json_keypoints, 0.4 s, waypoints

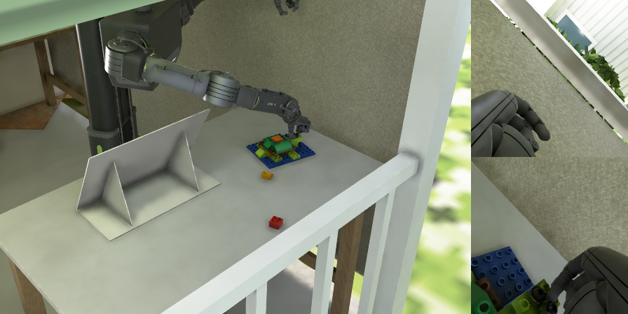R 552 112 46, 1 1 -100, 42 91 1, 5, tips 14 26 90, 15 50 92, 5 37 54, -9 35 49, -18 35 44. L 470 341 413, 48 -13 -87, -84 23 -50, 11, tips 14 -22 90, 14 -56 91, 5 -37 62, -8 -34 55, -18 -33 50. Base. Camera 819 -1597 1077, -23 81 -55, 96 28 0
{"right": {"points": [551.5, 110.6, 165.5, 547.1, 100.4, 45.3, 557.7, 123.5, 45.7], "thumb": [13.7, 25.7, 89.8], "index": [15.3, 50.2, 91.5], "middle": [5.2, 37.4, 54.3], "ring": [-8.7, 35.2, 48.6], "little": [-18.2, 34.8, 44.2]}, "left": {"points": [411.8, 356.5, 517.1, 456.7, 344.7, 405.3, 482.9, 337.7, 421.0], "thumb": [14.1, -22.5, 90.5], "index": [14.4, -56.0, 91.2], "middle": [5.4, -36.8, 62.4], "ring": [-8.4, -33.7, 55.3], "little": [-18.0, -33.0, 49.7]}, "base": [0.0, 0.0, 0.000]}

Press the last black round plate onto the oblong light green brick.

{"right": {"points": [551.9, 109.9, 172.9, 546.5, 97.4, 52.6, 559.6, 125.7, 53.2], "thumb": [13.7, 22.2, 89.9], "index": [14.9, 55.1, 91.5], "middle": [5.2, 37.4, 55.3], "ring": [-8.4, 34.9, 48.8], "little": [-17.7, 34.0, 44.9]}, "left": {"points": [411.3, 356.2, 517.5, 456.3, 344.4, 405.8, 482.4, 337.3, 421.4], "thumb": [14.2, -22.6, 90.5], "index": [14.8, -55.9, 91.2], "middle": [5.4, -37.0, 61.9], "ring": [-8.5, -34.1, 54.9], "little": [-17.7, -33.0, 49.4]}, "base": [0.0, -0.1, 0.000]}
